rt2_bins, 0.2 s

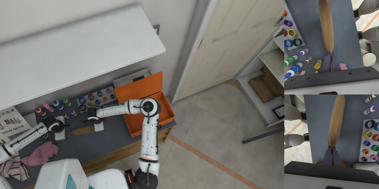R 428 -112 124, 0 0 -100, 99 -16 0, 6. L 462 95 124, 0 -1 -100, -99 16 0, 6. Base. Camera 63 -234 1281, 38 -15 -91, -38 -93 -1

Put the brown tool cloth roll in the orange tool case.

0 118 130 148 128 128 128 248 118 130 148 128 128 128 245 128 128 128
